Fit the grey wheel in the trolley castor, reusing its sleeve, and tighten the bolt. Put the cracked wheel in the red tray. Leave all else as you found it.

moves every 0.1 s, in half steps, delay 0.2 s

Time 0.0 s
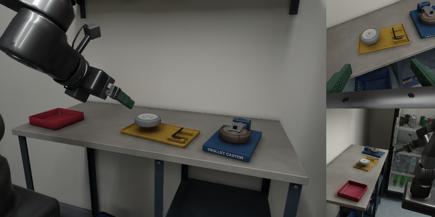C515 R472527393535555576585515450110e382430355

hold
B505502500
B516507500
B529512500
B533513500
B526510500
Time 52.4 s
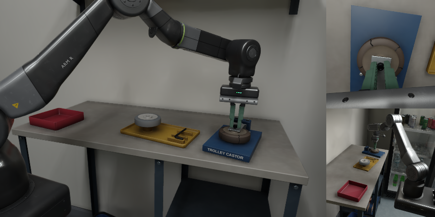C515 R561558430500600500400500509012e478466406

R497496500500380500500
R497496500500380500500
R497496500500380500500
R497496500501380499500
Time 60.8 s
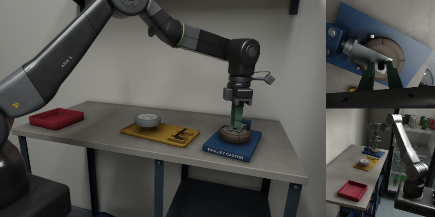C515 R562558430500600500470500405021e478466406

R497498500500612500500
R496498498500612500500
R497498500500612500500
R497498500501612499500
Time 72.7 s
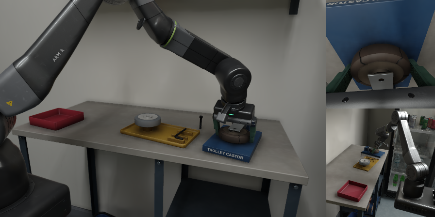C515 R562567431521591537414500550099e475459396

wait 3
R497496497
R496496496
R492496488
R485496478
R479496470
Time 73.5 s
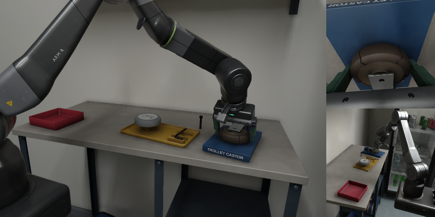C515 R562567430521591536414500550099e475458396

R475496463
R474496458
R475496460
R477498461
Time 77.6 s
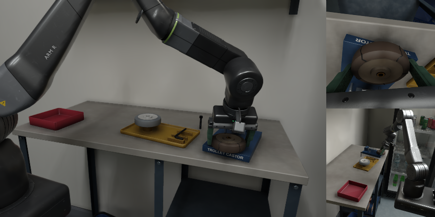C515 R552566415504591542400500509099e475456386

R497512500500508500500
R497512500500518500500
R497512500500528500500
R497512500500532500500
R497512503500534500500
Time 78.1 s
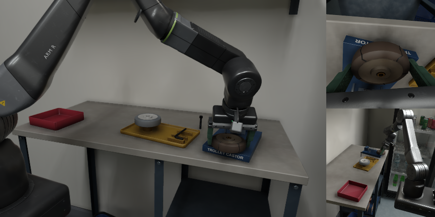C515 R553566414508591542402500519099e474455386

R497510503500532500500
R497506503500526500500
R497502503500520500500
R497496503500516500500
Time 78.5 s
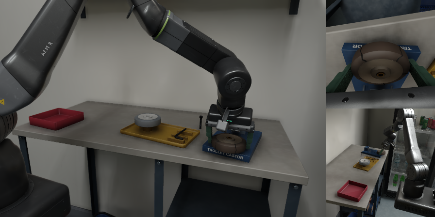C515 R553566414518591539409500541099e471452387

R497492500500510500500
R497490500500506500500
R497492500500504500500
hold
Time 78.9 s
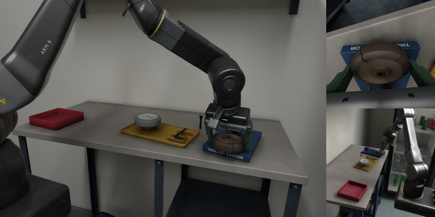C515 R553566414521591537413500549099e469451388

hold
R497498497
R497502497
R499504499
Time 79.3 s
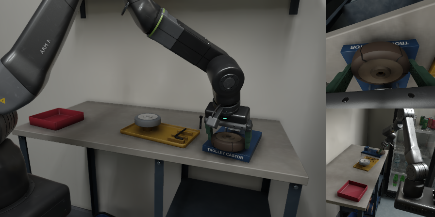C515 R553565414521591536414500551099e469451388

R497504500500500500510
R497500500500500500506
hold
hold
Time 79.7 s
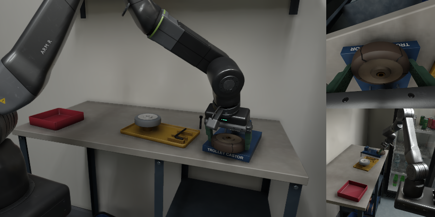C515 R553566414521591536414500551099e469451388

hold
hold
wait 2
R499502499
R499506499500500500491
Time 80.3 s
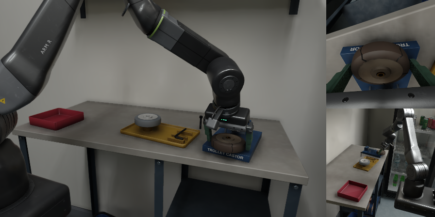C515 R553566414521591536414500551105e469451388

R499506499
hold
hold
R497498500
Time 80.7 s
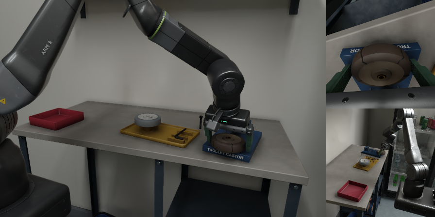C515 R553567414521591536414500551099e470452388

hold
R497498500500500500496
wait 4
R497492500
R497488500
R499486499
R499488499
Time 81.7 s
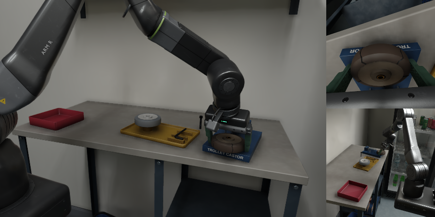C515 R553567414521591536414500551099e469452388

hold
R497494500
hold
hold
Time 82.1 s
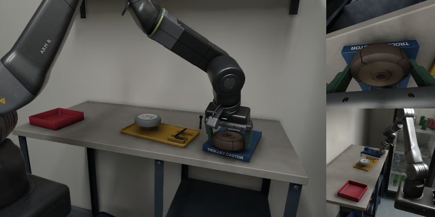C515 R553565414521591536414500551099e469451388

R499492499
R499484499
R497474500
R497468500
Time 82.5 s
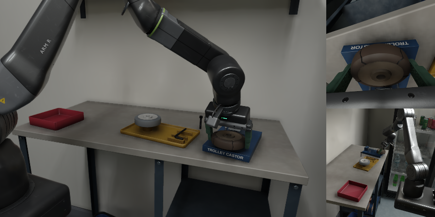C515 R553564414521591536414500551099e468451387

R497460500
R493456501
R477460508
R454470516497500503500
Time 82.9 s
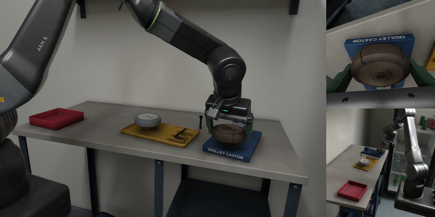C515 R553557414521591536414500551099e464448386

R427478528496500504500
R406488537494498506500
R389494543493498507500
R381498547494496508500
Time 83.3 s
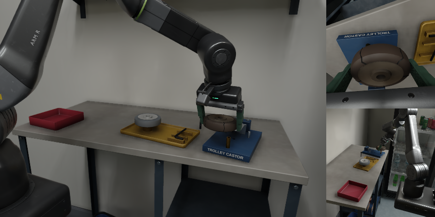C515 R541552419519592534414499551099e453441388

R377500548494494506500
R379500547496492504500
R379498547494490503500
R380498548494488503500
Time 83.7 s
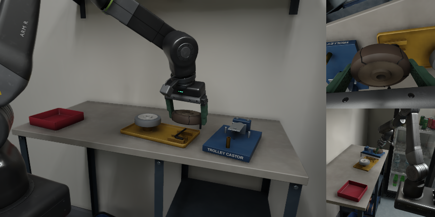C515 R516552429514594530412498548099e438435390

R379500549496486501500
R379500549497486500500
R379498549499482499500
R380498548501480499500
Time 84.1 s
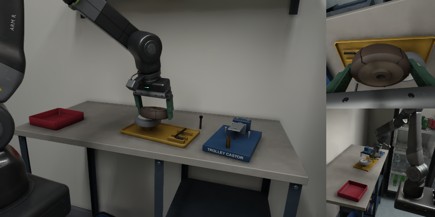C515 R490552439511596527408499540099e424431389

R381498550501480499500
R380498551501478499500
R379498552503476500500
R380500551504474499500
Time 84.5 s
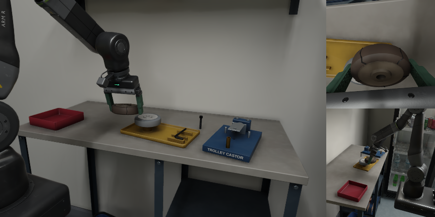C515 R464552450509596528404501527099e413430386

R380500551506474500500
R379498552506476500500
R379498552506476500500
R379498552507476502500
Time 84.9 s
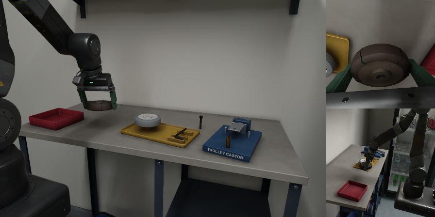C515 R438552461505595532400502509099e407429385

R380498554508478503500
R381498552510480504500
R389504548510482504500
R401510544507486504500
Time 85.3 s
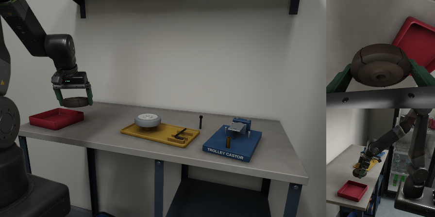C515 R409552473498593538400502491099e402430389

R426516535506490503500
R450522523506492503500
R477522511
R493516504
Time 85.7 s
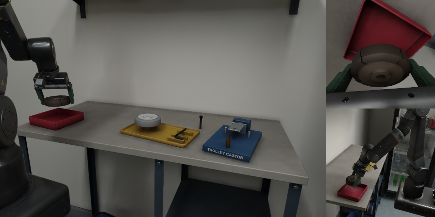C515 R393555480494591541401501483099e397432397

R500508500
hold
hold
hold
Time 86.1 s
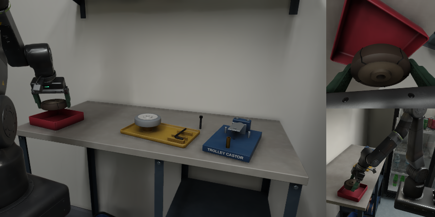C515 R391558481492591542402500482099e396433399

hold
R503498500
hold
R503498500
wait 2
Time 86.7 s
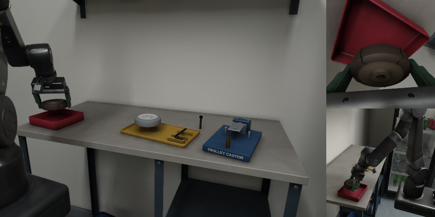C515 R392558481492591542402500482099e396433400

hold
R503504494
R504512490
R507524487500498500500
R509534486
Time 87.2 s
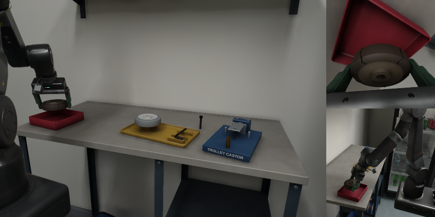C515 R392560480492591542402500482099e396433400

R507542490
R504540493
R502534496
R501522499
